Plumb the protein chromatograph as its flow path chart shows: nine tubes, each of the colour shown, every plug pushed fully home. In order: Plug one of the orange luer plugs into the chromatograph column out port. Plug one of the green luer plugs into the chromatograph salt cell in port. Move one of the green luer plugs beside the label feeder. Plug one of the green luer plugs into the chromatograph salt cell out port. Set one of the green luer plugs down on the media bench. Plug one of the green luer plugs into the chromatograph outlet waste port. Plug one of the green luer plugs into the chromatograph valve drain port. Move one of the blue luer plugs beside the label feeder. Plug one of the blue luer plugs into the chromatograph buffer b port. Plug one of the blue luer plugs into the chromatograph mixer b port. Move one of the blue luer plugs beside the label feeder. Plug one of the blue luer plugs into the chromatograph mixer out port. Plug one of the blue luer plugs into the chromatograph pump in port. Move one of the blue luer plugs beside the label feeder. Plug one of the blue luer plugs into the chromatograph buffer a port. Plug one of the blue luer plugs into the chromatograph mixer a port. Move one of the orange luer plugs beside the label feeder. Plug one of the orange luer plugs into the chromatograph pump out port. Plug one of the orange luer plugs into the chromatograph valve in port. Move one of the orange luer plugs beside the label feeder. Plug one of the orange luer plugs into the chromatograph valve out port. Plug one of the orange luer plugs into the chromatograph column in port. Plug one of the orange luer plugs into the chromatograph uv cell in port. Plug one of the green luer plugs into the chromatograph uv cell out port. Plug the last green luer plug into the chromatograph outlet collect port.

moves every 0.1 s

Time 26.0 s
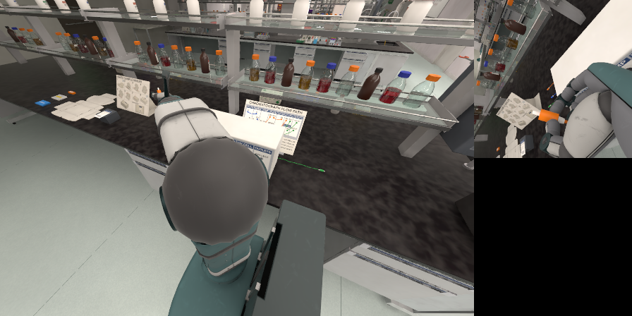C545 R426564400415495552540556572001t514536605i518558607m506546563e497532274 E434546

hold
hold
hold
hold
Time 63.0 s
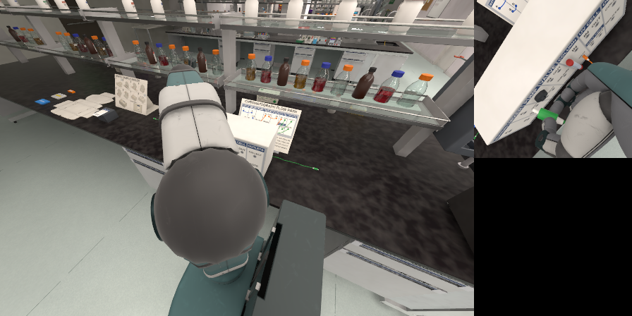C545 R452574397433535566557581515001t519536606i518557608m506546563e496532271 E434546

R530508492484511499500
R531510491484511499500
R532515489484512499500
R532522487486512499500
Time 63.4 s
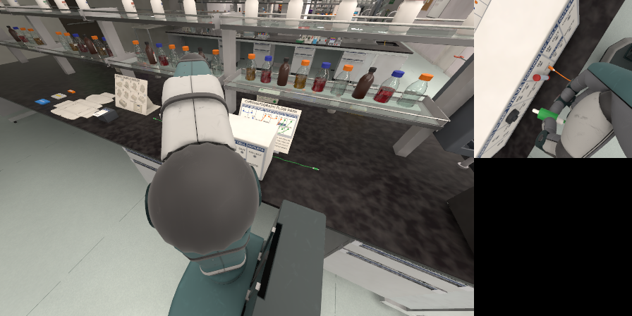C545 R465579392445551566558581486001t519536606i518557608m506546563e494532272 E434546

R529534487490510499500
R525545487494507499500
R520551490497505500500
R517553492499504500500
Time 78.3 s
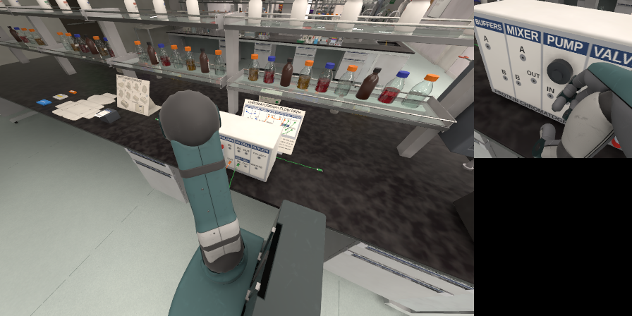C545 R438642403443580519531500595011t517528606i518566608m506544574e483536310 E434546

B543500499
B549500499
B555500498
B561500498
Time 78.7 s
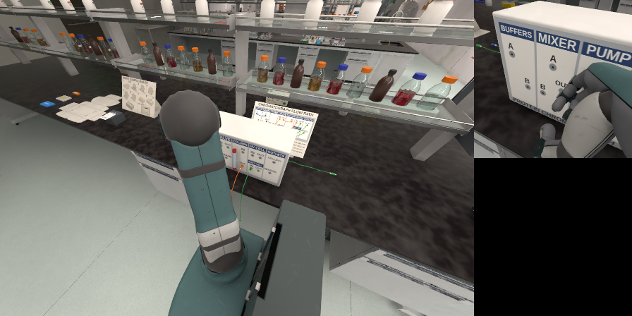C545 R438642403443580519531500595011t517528606i518566608m506544574e484536310 E434546

B565500498
R499501500500500500500 B569500498
B571500498
B571500498
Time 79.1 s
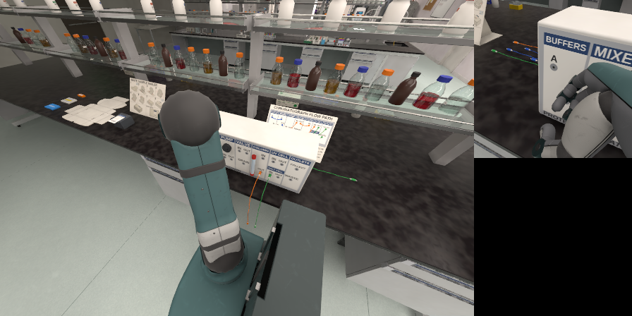C545 R438643403443580519531500595011t517528606i518566608m506544574e485536309 E434546

B571500498
B570500498
B568500498
B564500498
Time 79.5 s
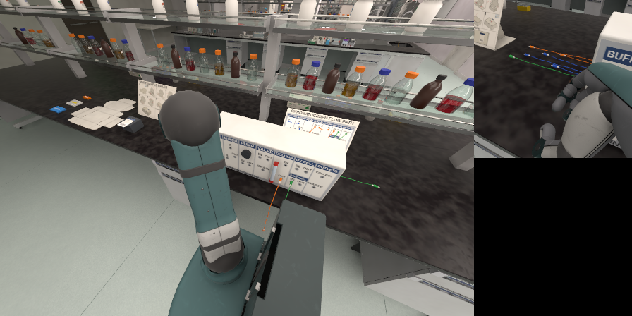C545 R438643403443580519531500595011t517528606i518566608m506544574e485536309 E434546

B560500499
B554500499
B547500499
B540500499
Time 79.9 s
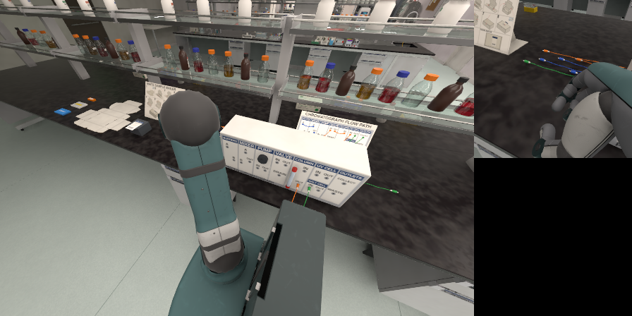C545 R438643403443580519531500595011t517528606i518566608m506544574e482536311 E434546

B532500499
B524500499
B515500500
hold
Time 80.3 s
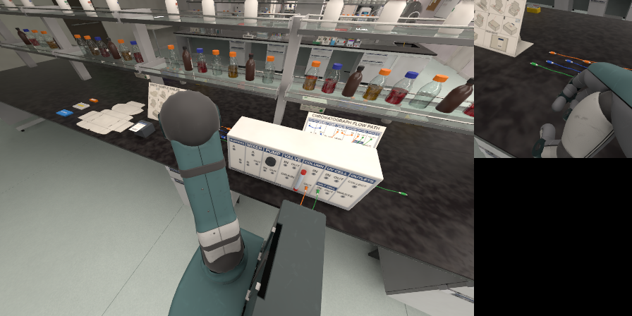C545 R438643403443580519531500595011t517528606i518566608m506544574e482536311 E434546

B505500500
B512500500
B522500501
B531500501
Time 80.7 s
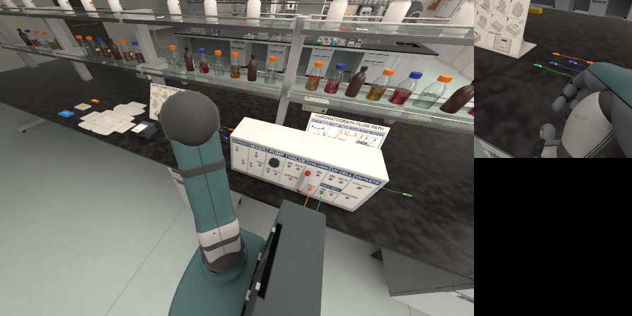C545 R438643403443580519531500595011t517528606i518566608m506544574e483536310 E434546

B539500500
B546500500
B553500500
B560500501
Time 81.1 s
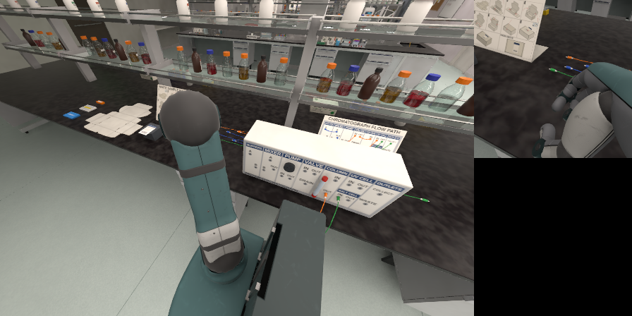C545 R438643403443580519531500595011t517528606i518566608m506544574e481536311 E434546

B564500501
B567500501
B570500501
B571500501
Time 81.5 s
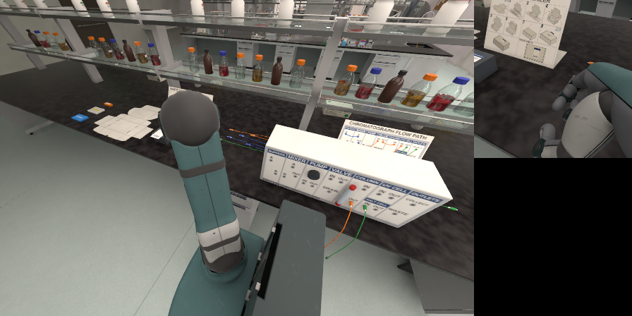C545 R438643403443580519531500595011t517528606i518566608m506544574e485536309 E434546

B571500501
B570500501
B567500501
B563500500
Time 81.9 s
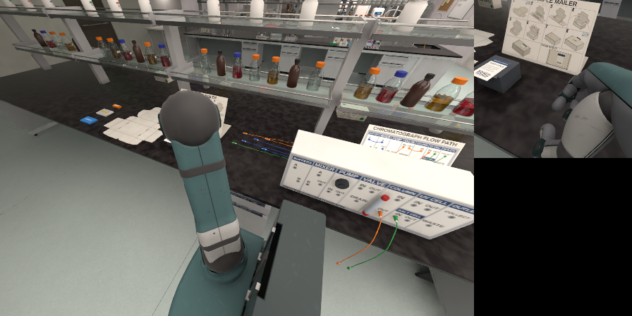C545 R438643403443580519531500595011t517528606i518566608m506544574e485536309 E434546

B559500500
B553500501
B546500501
B538500500
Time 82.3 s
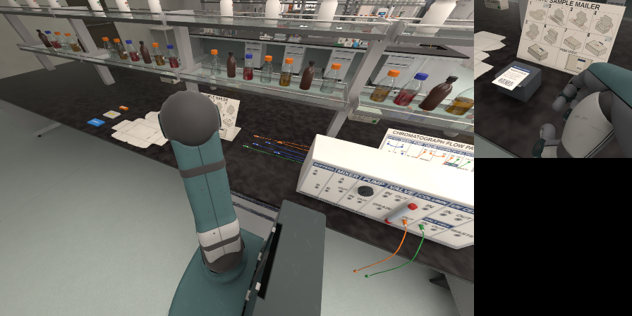C545 R438643403443580519531500595011t517528606i518566608m506544574e484536310 E434546

B529500500
B520500500
B512500500
hold
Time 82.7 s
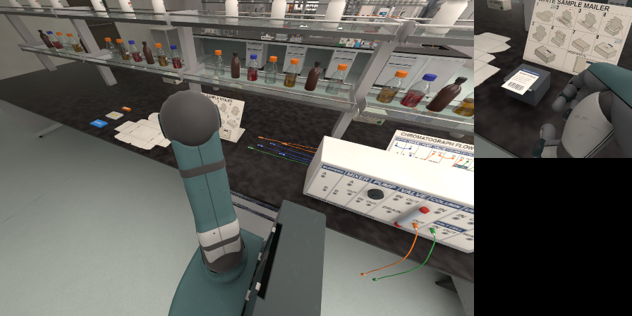C545 R438643403443580519531500595011t517528606i518566608m506544574e482536311 E434546

hold
hold
hold
hold
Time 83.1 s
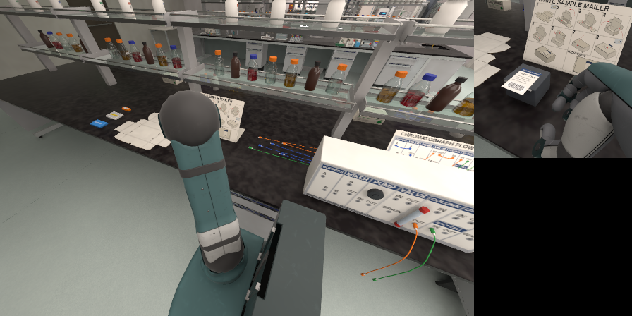C545 R438643403443580519531500595011t517528606i518566608m506544574e482536311 E434546

R510503506500501498500
R522507512500502496500
R533510519499503494500
R540512523499504493500
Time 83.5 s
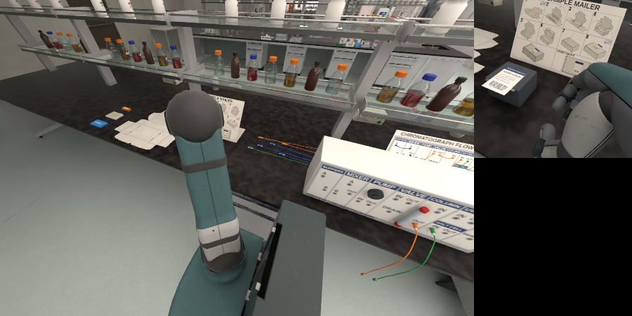C545 R448646409449584520534499594011t517528606i518566608m506544574e483537314 E434546

R544514525499504492500
R546514527499504492500
R547514527498504492500
R548514526498503492500
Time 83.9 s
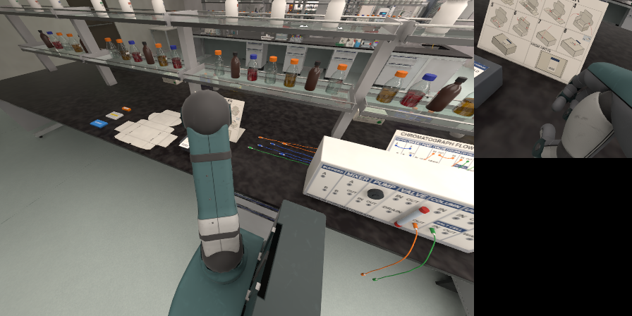C545 R464652419458589520539497592011t517528606i518566608m506544574e486541323 E434546

R548514526498503492500
R548514526497502492500
R547514526497502493500
R548514526497502493500
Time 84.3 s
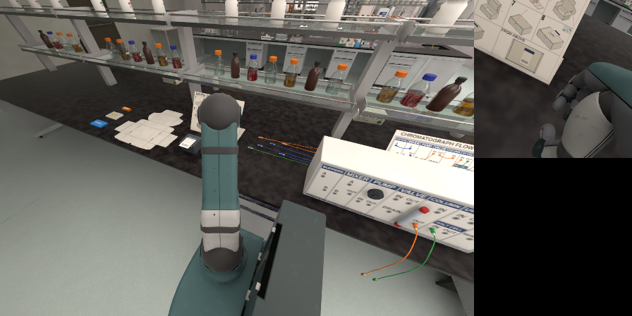C545 R486659431470594517541497591011t517528606i518566608m506544574e492547333 E434546

R548514527497501493500
R547514527497500493500
R547514526497500493500
R547515526496500494500
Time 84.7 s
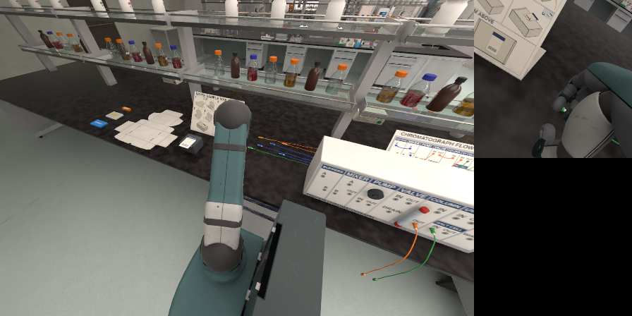C545 R506665443479597512541498591011t517528606i518566608m506544574e499555343 E434546

R546517526496500494500
R544519527497499494500
R540524528498499495500
R534530529498499496500
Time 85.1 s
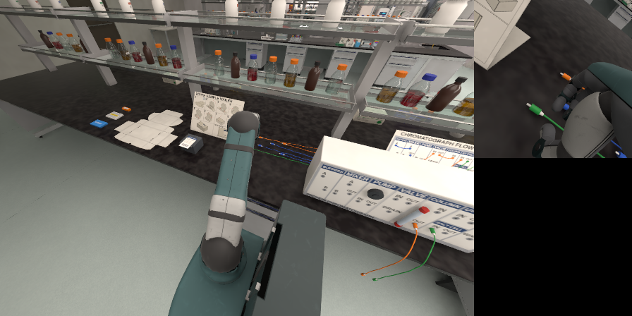C545 R523674455486599506540500592011t517528606i518566608m506544574e506569353 E434546

R525534528498499497500
R517535525
R509529518
R504521512
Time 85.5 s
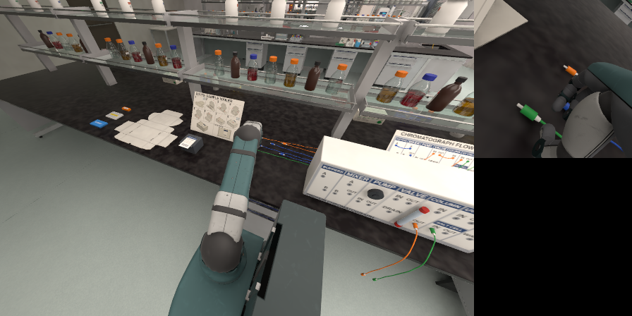C545 R529687463488599504539501592011t517528606i518566608m506544574e510587361 E434546

R501511506
R500504502
hold
hold
R495504504501501501500
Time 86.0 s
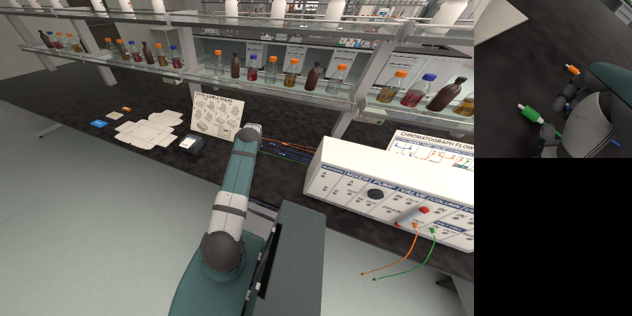C545 R530690465488599505539500592011t517528606i518566608m506544574e511590362 E434546

R491508508501501502500
R491512508501501502500
R494512505501501502500
R497511502
